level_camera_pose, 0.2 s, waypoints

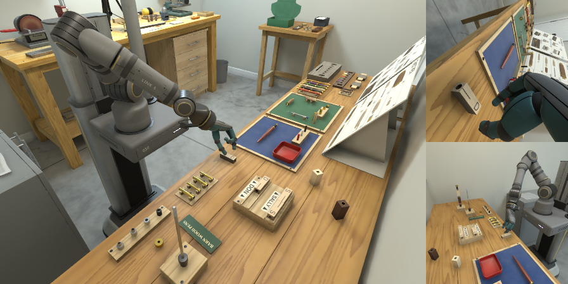R 47 497 623, 33 85 -42, 75 4 66, 17, tips 13 19 104, 13 60 105, 6 37 62. Base. Camera 552, -1 60 80, 100 1 0
R512624406533585458575504566017t500500500i500500500m500500500 B500500500

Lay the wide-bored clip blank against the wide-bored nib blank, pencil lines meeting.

R510626410545581463564500577017
